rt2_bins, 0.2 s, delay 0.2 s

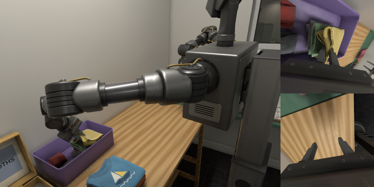R 380 -337 181, 4 0 -100, -100 -7 -4, 70. L 583 374 126, 11 -57 -82, 7 -82 57, 13. Base. Camera -161 784 662, 59 -71 -37, -78 -63 -4

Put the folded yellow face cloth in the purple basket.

0 128 128 128 128 128 128 92 127 131 123 119 126 128 234 128 128 128
